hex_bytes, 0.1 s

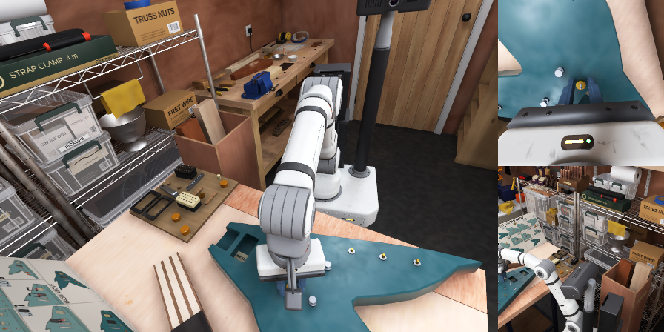R 19 500 242, 0 100 0, -100 0 -4, 25. Base. Camera 561, -8 61 79, 99 13 0

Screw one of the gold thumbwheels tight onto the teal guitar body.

8027F97FC8007FF54AC56800800800
